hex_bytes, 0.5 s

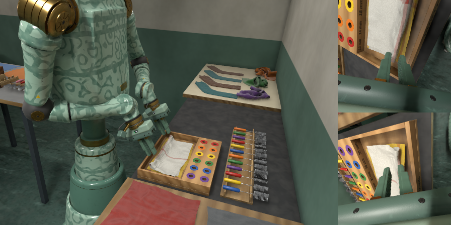R -44 568 825, 48 87 -15, -83 50 26, 15. L 12 571 993, 48 87 -16, -82 50 27, 15. Base. Camera 646, 2 43 90, 100 -5 0

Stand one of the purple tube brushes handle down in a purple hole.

80661F67F482805809DD47FD61D6834837EF80ADD4800800800
